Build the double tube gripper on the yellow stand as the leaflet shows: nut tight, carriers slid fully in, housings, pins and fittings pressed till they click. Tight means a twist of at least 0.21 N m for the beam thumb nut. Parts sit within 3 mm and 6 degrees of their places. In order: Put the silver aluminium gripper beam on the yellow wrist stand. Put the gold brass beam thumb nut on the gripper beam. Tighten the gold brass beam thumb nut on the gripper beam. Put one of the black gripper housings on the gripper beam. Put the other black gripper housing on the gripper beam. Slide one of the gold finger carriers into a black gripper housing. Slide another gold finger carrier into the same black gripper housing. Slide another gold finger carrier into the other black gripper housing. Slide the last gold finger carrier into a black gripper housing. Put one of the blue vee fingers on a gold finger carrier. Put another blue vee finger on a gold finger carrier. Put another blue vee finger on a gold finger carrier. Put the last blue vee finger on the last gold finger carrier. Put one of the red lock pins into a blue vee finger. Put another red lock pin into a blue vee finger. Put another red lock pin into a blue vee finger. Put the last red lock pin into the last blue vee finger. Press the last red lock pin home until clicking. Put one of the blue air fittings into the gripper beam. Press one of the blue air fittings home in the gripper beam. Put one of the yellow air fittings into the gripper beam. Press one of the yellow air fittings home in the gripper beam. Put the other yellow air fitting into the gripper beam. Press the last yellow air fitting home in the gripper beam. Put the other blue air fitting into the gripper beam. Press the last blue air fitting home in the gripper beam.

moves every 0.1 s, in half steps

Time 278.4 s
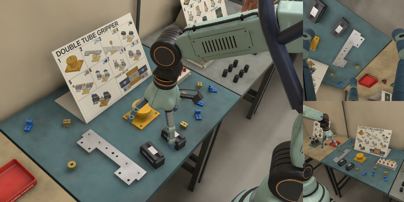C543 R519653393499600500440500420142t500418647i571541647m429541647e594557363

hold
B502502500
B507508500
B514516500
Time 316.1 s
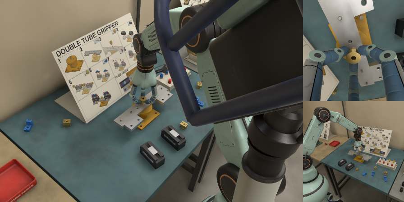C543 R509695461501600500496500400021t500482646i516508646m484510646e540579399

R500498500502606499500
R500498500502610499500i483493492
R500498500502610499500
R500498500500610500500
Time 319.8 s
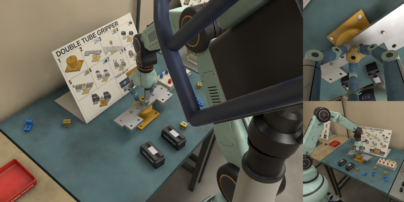C543 R509695461500600501599500486030t500477646i520511646m479511647e540579399

R500500500498390501500t500499500m499501500
R500502500498390501500t500499500m500501500
R500500500500390500500t500499500m500501500
R500500500500390500500t500499500
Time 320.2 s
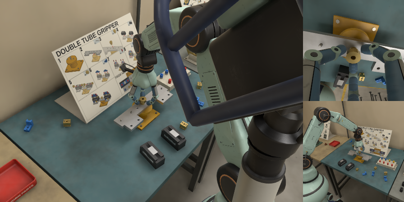C543 R509695461501600500583499555032t500476646i521512646m479512647e540579399

R500500500498390501500
R500500500498390501500
R500500500498388501500
R500500500498390501500
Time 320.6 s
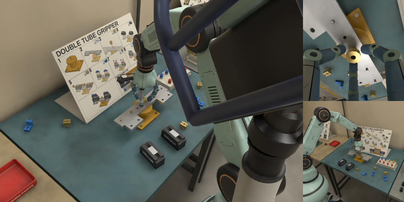C543 R509695461501600500506500600033t500475646i521512646m479512647e540579399

R500500500498390501500
R500500500498392501500
R500500500500390500500
R500500500501390502500
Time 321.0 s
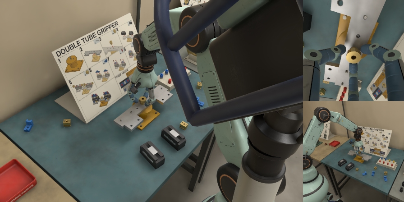C543 R509695461501600500431500572033t500475646i521512646m479512647e540579399

R500500500498388501500
R500500500498388501500
R500500500500390500500
R500500500500390500500
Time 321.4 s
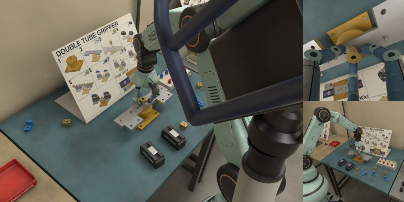C543 R509695461500600500400500497033t500475646i521512646m479512647e540579399

R500500500498390501500
R500500500498390501500
R500500500500390500500
R500500500500390500500
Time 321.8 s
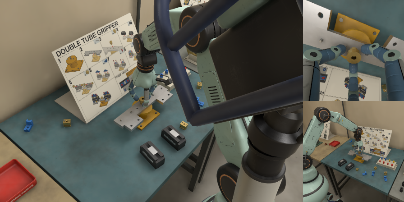C543 R509695461500600500434500425033t500475646i521512646m479512647e540579399

R500500500500388500500
R500500500498390501500
R500500500498398501500
R500500500500436500500
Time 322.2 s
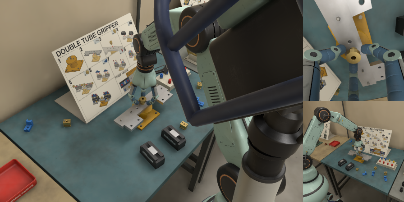C543 R509695461501600500510500400033t500475646i521512646m479512647e540579399

R500500500501478502500
hold
R500500500500500500500t500504500i496498500m505498500
hold
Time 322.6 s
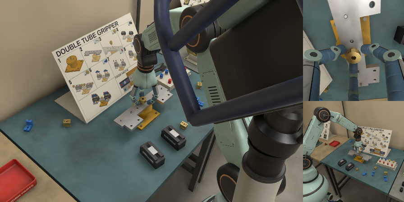C543 R509695461500600500520500402032t500476646i521512646m479512647e540579399

R500500500t500504500i496498500m505497500
Rt500504500i496498500m505497500
Rt500505500i496498500m500499500
Rt500503499i496498498m505497498
Rt500511495i486492492m516491491
